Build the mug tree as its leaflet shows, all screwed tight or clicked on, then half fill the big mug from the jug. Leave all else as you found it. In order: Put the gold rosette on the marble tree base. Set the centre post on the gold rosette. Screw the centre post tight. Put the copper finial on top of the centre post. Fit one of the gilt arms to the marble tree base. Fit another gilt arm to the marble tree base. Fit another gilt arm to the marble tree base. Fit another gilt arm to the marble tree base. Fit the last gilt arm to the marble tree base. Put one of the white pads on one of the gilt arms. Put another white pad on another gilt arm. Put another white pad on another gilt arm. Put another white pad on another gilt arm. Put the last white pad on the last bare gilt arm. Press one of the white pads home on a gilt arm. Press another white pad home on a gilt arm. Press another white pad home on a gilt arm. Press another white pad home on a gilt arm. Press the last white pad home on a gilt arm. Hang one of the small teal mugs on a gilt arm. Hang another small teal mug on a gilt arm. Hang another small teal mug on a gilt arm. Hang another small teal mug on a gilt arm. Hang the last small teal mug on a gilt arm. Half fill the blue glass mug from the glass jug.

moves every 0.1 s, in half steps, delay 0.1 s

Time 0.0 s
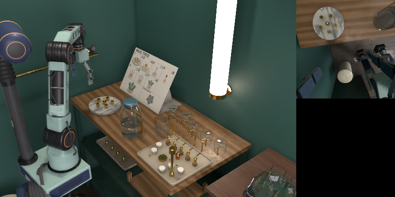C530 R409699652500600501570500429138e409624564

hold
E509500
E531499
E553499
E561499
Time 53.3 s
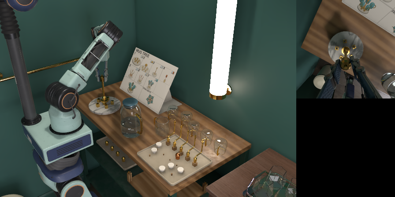C530 R429718695500600500594500467028e453620615

R499504502498614499500
R499504502498614499500
R499504502498612499500e470482503
R499504502497614498500
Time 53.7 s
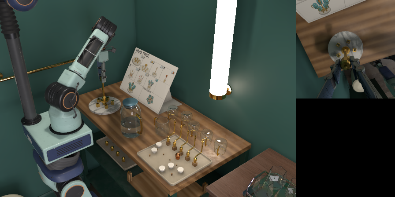C530 R429718695499600500537501407028e447615615

R500504500497614498500e468484506
R500504500497614498500
R500504500497616498500
R500504500497610498500e471490506
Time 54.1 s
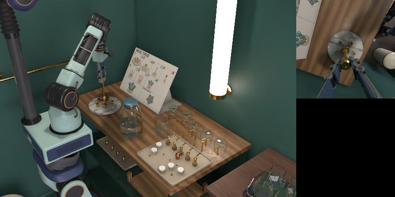C530 R429718695499600501453500412028e440611616

R500504500498590499500
R500504500498564499500
R500504500498534499500
R500504500498512499500
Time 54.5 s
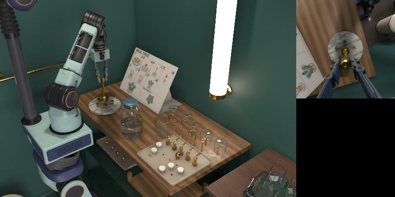C530 R429718695500600500412500453028e436610616

hold
hold
R500504500500498500512
hold
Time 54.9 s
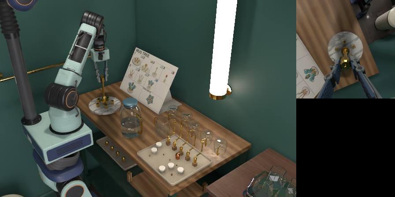C530 R429718695500600500411500455028e436610616

hold
hold
R501498498500496500500
R500500500500476500500
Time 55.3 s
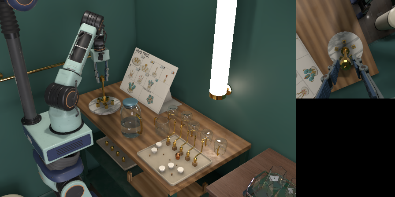C530 R429718695500600500411500454041e436610616

R500500500500450500500
R500500500499420502500e526514499
R500500500499398502500
R502500501502390501500
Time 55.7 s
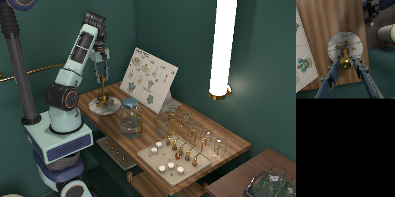C530 R429718695500600500440499420041e441612616

R500500500502386501500e534516495
R498500499500386500500
R500500500500386500500
R499500502500386503500e533522499
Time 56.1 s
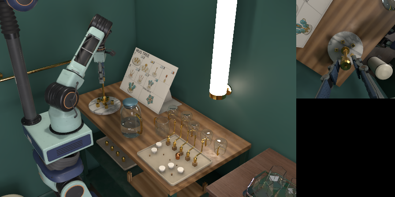C530 R429718695500600500521500402041e447615616

R500500500500386503500
R503500500500386500500e531526498
R498500499500386500500
R498500499500386500500
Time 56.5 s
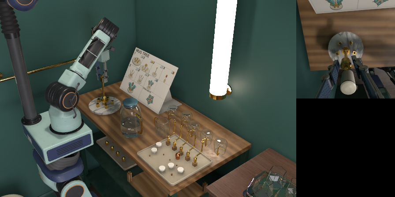C530 R429718695500600500582500443041e452619615

R500500500502386501500e527526500
R500500500500386503500
R502500501499386502500
R499500502500384500500e518526503
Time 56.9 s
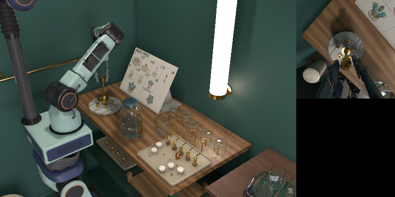C530 R429718695499600500594501535041e459626615

R497500500500386500500
R501500498502386501500e520526500
R500500500502386501500
R500502500500386500500e516528502
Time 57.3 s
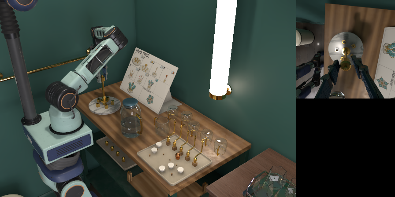C530 R429718695500600500544500590041e462630616

R499500502500386500500
R500500500500386500500e513526502
R500500500502386501500
R500500500502386501500
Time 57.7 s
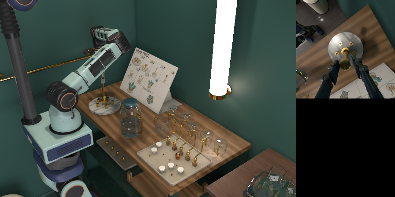C530 R429718695500600500451500587041e466637616

R500500500500388500500e509522502
R500500500500410500500
R500502500500436500479
R500500500500464500500
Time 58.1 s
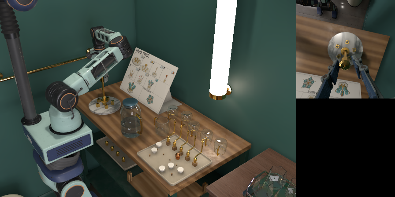C530 R429718695500600500405500532041e467641616

hold
hold
hold
hold
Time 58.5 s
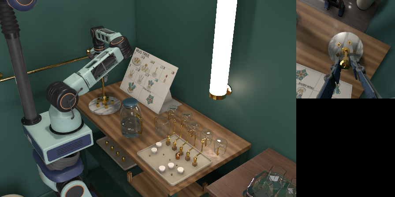C530 R429718695500600500402500522029e467641616

R499500502500504500500
R499500502500524500500e500502500
R499500502500550500500
R499500502500580500500
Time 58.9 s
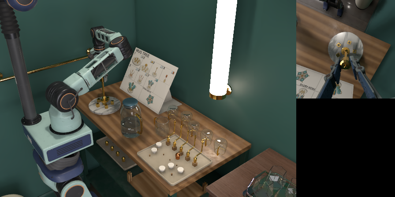C530 R429718695500600499406500534028e467640616

R497500500500604500500e494482498
R497502500500614500500
R497502500500614500500
R497502500498614499500e487478500
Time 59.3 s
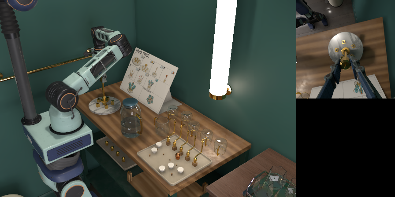C530 R429718695499600500455500589028e465635616

R497502500498616499500
R497502500498616499500e484478501
R497502500498616499500
R499502502498614499500
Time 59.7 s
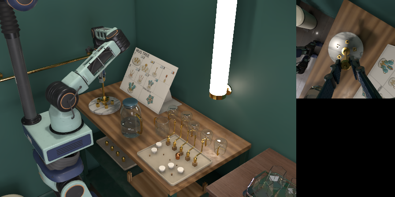C530 R429718695500600500528500596028e463632615

R499504502498614499500e480478503
R499504502498616499500
R499504502500616500500
R499504502500614500500e479478502
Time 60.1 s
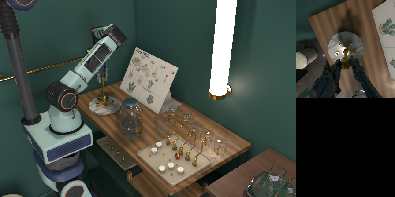C530 R429718695500600500595500532028e457624615

R499504502498614499500
R499504502498616499500
R499506502498614499500e476480502
R499506502498612499500
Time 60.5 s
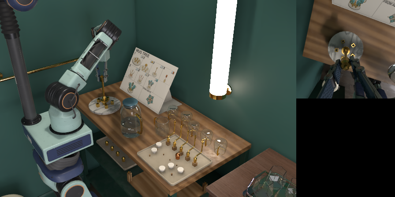C530 R429718695500600500586500449028e452620615

R499506502498614499500
R499506502500616497500e472482501
R499506502500614497500
R500506500498614499500
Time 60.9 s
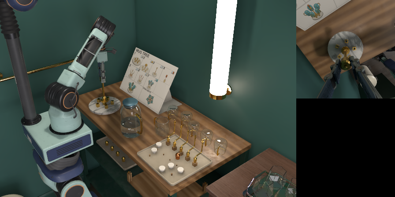C530 R429718695500600500519500402028e446615616

R500506500498610499500
R500506500498590499500e476490505
R500506500498568499500
R500506500498550499500
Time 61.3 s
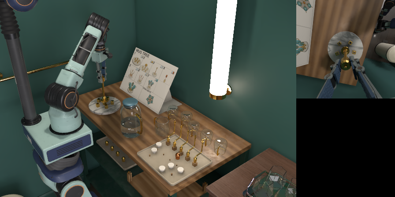C530 R429718695500600500454500411028e442612616

R500506500498540499500
R500506500497546500500
R500506500499556502500
R500506500500550500500
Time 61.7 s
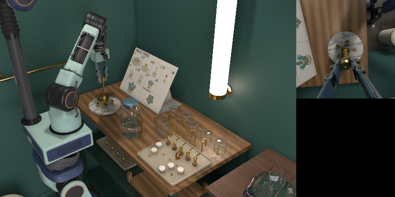C530 R429718695500600500425500434028e438611616

R500506500497538500500e496502505
R500506500497524500500
hold
hold
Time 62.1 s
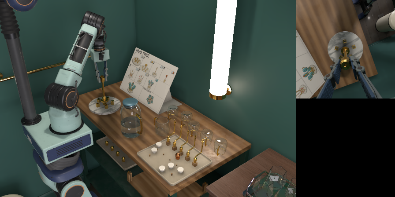C530 R428718695500600500413500452028e437610616

R501506498499502502518
hold
hold
hold
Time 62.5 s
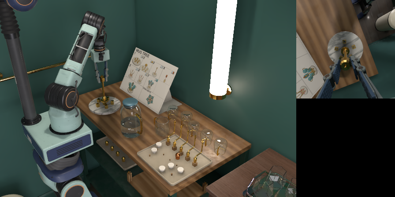C530 R429719695500600500412500453042e437611617

hold
hold
R500488500
R501472498
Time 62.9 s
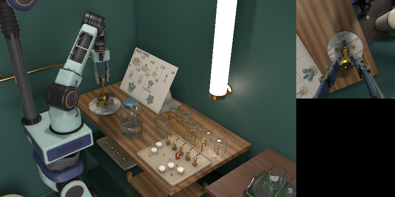C530 R429719695499600500412499453046e437610616

R507456490500498500500
R517446480500492500492
R535446456500484500500
R553450435500478500500
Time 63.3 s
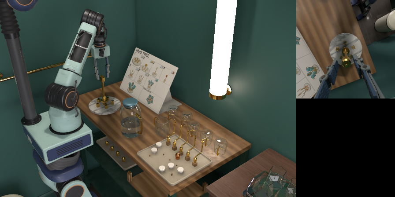C530 R431709692499600500414500449044e438604609

R569458417500470500500e526454422
R576466407500466500500e526458415
R580472403497466500500e518460416
R581476401497464500500e511464418
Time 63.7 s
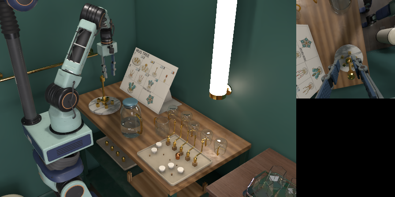C530 R447700673500600501427501431038e442594591

R580482403499464502500e506470422
R582488399499464502500e501474426
R582494399498464499500e499480434
R581500401498464499500
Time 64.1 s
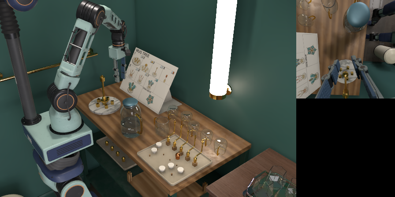C530 R462697654500600501446500416038e443589578

R580508403499464502500
R583514402499464502500
R583520402498464499500
R580526403498464499500e519504457
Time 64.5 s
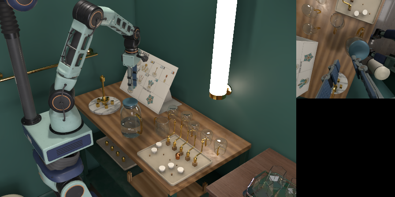C530 R483699630499600501473500404038e444586563

R577532403498464499500e531510455
R580538405500464500500
R578544406500464500500
R576548407500466497500
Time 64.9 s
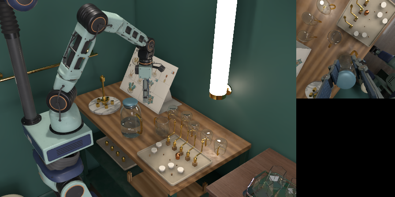C530 R500706609499600500500500400038e452589554

R574552411500468497500
R574558411498468499500e556540452
R573562412500468500500
R571566415501470498500
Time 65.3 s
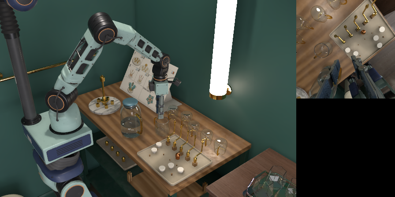C530 R515717592499600500521500402038e461595546

R563570425500472497500
R557574433498474499500
R546574445498480499500
R534572458500486497500e538552476
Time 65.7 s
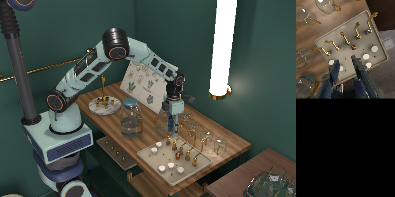C530 R530734573499600500544501410038e475610535

R520560477500490497500e529540484
R510544490e521528496
R504528498
R500518500
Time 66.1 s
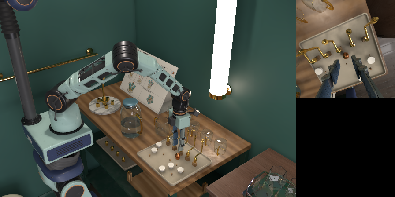C530 R534746568499600500549500413038e480617533

hold
hold
R500500500
hold
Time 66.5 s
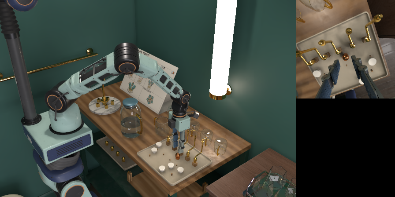C530 R534748568500600500549500413038e480618533

R500502500
R500508500
R500518500
R502530501
R502540501
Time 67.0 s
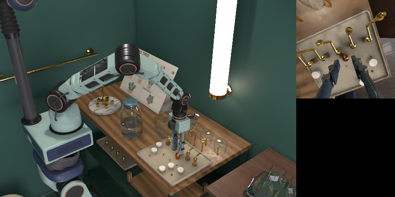C530 R534750568500600500549500413038e481619534

R502538501
R500532500
R500520500
R498512499
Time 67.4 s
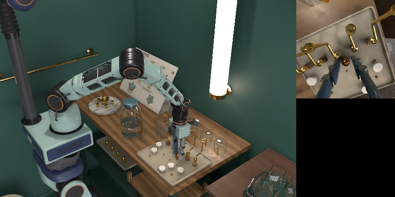C530 R534758569500600500549500413038e485624535

R500506500
hold
R500500500
R500498500500500500476
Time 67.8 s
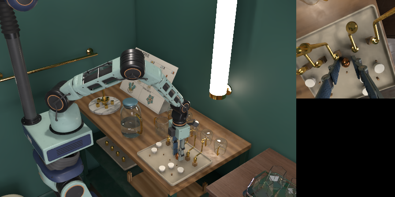C530 R534759569500600500549500413038e485625535

hold
R500500500
hold
hold
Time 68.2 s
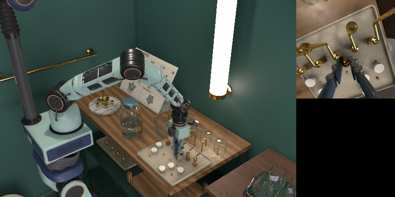C530 R534759569500600500549500413022e485624535

hold
hold
R500500500500500500490
hold
hold
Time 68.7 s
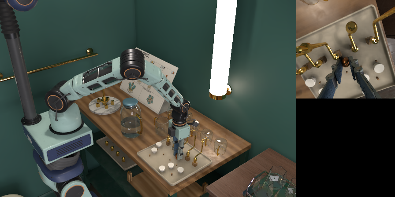C530 R534759569500600500549500413022e485624535

hold
hold
R500488500
R500470500
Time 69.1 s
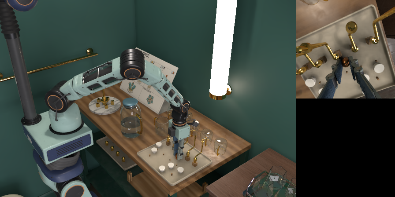C530 R534758569500600500549500413022e485624535

R498442503
R494420508500498500500
R487404518e458444493
R475400526500496503500
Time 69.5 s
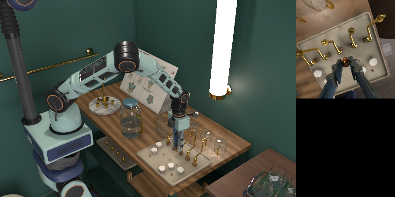C530 R533745570501600500550499413022e480617535

R467402538500496503500
R459408552499494502500
R447414568500492500500
R436420579502492501500e448450529
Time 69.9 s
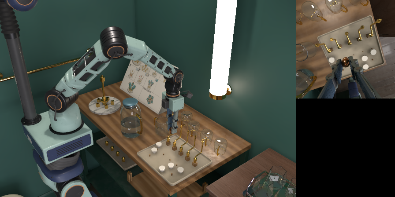C530 R524722581501600500554499416022e466600539

R428430586500490503500e453458533
R425438591500490503500e458466536
R422448594499490502500e461470539
R420454597499488502500e466476539
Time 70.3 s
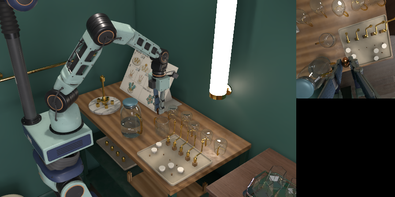C530 R507708601501600500560499420022e456592547

R420458597502488501500e473482540
R420460600502488501500
R420464600502490501500
R419468602502490501500
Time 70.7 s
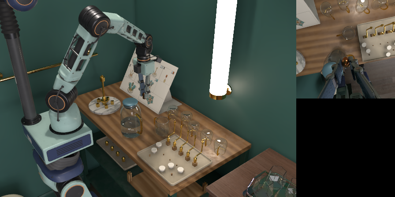C530 R489699623501600500566499425022e450588556

R418472601500488500500e499502544
R418474601500488500500
R419478602502488501500
R416482602500488503500
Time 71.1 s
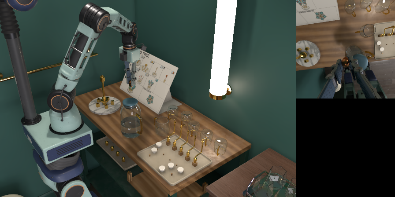C530 R471693645501600499573499431022e450589567

R415484604502488501500e514524568
R417488605502488501500
R415490604502488501500
R415494604502488501500
